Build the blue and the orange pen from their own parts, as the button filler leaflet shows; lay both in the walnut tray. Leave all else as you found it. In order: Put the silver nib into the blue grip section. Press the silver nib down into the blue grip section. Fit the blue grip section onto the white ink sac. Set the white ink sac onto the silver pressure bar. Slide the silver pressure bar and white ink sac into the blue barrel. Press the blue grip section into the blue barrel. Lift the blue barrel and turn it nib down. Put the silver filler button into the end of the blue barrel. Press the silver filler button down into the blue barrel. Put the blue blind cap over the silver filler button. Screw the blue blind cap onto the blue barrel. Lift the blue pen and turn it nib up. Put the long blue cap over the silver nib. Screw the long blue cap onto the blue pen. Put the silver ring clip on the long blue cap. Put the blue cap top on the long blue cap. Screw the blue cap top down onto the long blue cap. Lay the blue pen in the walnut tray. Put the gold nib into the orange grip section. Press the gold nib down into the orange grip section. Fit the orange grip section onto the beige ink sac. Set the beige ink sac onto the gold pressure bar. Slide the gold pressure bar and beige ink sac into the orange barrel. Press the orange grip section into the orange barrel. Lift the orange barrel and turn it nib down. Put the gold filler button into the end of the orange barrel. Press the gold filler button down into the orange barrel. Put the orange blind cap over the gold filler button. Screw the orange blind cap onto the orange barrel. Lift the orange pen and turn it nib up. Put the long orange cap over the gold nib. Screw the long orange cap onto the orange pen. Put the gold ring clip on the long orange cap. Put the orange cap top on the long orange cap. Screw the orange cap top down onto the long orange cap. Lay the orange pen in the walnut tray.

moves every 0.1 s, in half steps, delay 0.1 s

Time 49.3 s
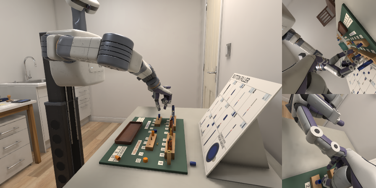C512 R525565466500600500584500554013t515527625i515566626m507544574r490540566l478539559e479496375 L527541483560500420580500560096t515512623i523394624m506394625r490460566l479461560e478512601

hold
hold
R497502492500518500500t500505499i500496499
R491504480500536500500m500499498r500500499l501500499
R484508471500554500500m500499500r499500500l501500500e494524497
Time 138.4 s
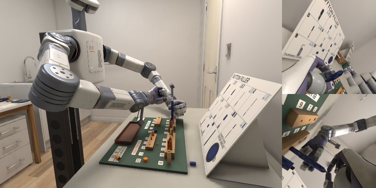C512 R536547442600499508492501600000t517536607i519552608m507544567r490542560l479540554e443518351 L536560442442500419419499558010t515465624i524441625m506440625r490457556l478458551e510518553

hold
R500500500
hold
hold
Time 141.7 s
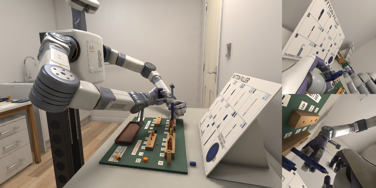C512 R536547442600499508492501600013t517527606i517567608m507544574r490540566l479539559e443519352 L536560442442500419419499558010t515465625i524441625m506440625r490457556l478458551e510518554

R500482502507506507500
R499476504516512514500
R501476504529522526500e520480501
R501478504539532540500e532474505
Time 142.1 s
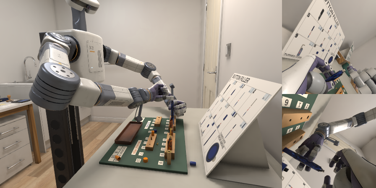C512 R536543442600506502498492600013t517527606i517567608m507544574r490540566l479539559e444517351 L536560442442500419419499558010t515465625i524441625m506440625r490457556l478458551e510518553

R501480504543536549500e537474509
R502484502545536555500e539468510 L500500500
R502486500544536559500
R502486498543532563500
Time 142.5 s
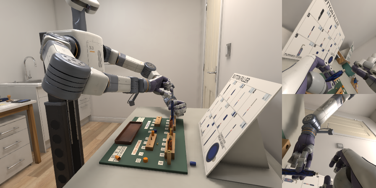C512 R536541442589543485530467589013t517527606i517567608m507544574r490540566l479539559e451512353 L536560442442500419419499558010t515465625i524441625m506440625r490457556l478458551e510518554

R504484499543528565500
R505484495541524569500
R505488493538518570500e520428499
R503490492539512568500e512428498
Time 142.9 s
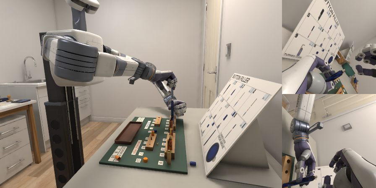C512 R536539441556582490563466570013t517527606i517567608m507544574r490540566l479539559e458502354 L536560442442500419419499558010t515465625i524441625m506440625r490457556l478458551e510518554

R501494492537506564500e505440497
R501496492533502553500e502456498
R501498492523500540500
R501500496513500524500
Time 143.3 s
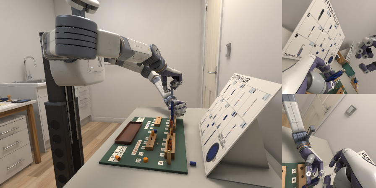C512 R535539440518598510577480560013t517527606i517567608m507544574r490540566l479539559e459489354 L536560442442500419419499558010t515465625i524441625m506440625r490457556l478458551e510518553

R498500500506500511500
hold
hold
R500502500
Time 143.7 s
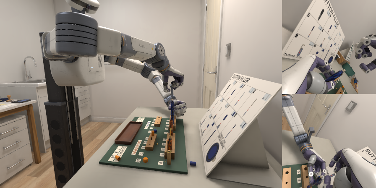C512 R535538440510598515578483560013t517527606i517567608m507544574r490540566l479539559e460487354 L536560442442500419419499558010t515465625i524441625m506440625r490457556l478458551e510518553

hold
hold
Lt501490497m500504499
R500502500
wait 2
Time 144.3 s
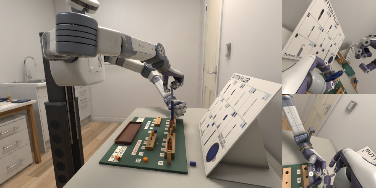C512 R535539440510598515578483560013t517527606i517567608m507544574r490540566l479539559e460488354 L536560442442500419419499558010t515465624i524441625m506440625r490457556l478458551e510518553

hold
hold
Rt503501501i500502501m499500501
Rt523513503i499518507m499501515r500500502l500500501
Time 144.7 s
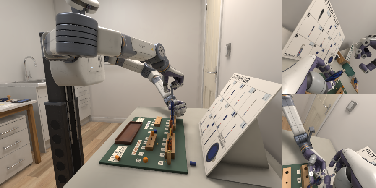C512 R535539440510598515578483560013t517527606i517567608m507544574r490540566l479539559e460488354 L536560442442500419419499558010t515465624i524440625m507440625r490457556l478458551e510518553

Rt541531496i500546507m497524544r499507531l500499511
Rt544548483i505562494m497575546r495546554l493518538
Rt525556470i507555481m499605511r493591537l485559540
Rt499549469i509531482m501584483r494593503l481578516
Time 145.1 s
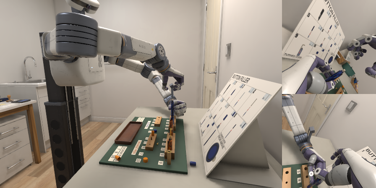C512 R535539440510598515578483560021t558554605i517612616m503569619r489547600l479539575e460488354 L536560442442500419419499558010t515465624i524440625m507440625r490457556l478458551e510518553

Rt489531478i506510492r495560478l486565488
Rt490513491i503500500m501505496r500514491l496523489
Rt496497504i495481517m499483512r500495503l499505496
Rt496480512i491450528m499430519r502461517l501486509
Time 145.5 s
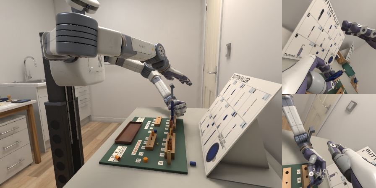C512 R535539440510598515578483560029t559603573i526641600m504651604r483640603l460618590e460488354 L536560442442500419419499558010t515465624i524440625m507440625r490457556l478458551e510518553

Rt486466514i492421524m501401486r505418500l510446509
Rt474456504i496430510m503418458r506415464l517425482
Rt471462495m503462456r504445449l514442460
Rt479474495i501486498r502483462l510477463
